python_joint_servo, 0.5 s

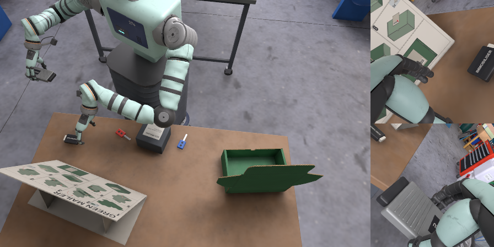R joints 10 54 2 134 81 -100 54, 404 -293 139, 1 0 -100, 96 27 1, 53, tips 13 5 105, 18 71 105, 3 71 105. L joints 53 28 -53 107 62 -122 118, 489 59 80, -1 0 -100, -99 -16 1, 78, tips 13 6 104, 18 -85 105, 3 -85 105. Torso joints 252. Base. Camera 709 649 1023, -45 -25 -86, -55 83 4
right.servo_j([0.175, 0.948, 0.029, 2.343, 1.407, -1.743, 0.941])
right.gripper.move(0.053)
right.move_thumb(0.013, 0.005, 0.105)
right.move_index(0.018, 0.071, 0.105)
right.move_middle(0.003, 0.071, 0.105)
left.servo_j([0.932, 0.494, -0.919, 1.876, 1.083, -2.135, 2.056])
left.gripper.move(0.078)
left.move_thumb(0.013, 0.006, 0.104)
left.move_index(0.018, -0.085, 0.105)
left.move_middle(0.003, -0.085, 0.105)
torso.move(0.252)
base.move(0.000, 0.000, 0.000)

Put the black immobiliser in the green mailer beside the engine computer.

right.servo_j([0.160, 0.964, 0.042, 2.346, 1.418, -1.744, 0.943])
right.gripper.move(0.038)
right.move_thumb(0.015, 0.035, 0.099)
right.move_index(0.018, 0.054, 0.103)
right.move_middle(0.004, 0.060, 0.103)
left.servo_j([1.073, 0.139, -0.949, 1.350, 0.944, -2.132, 2.255])
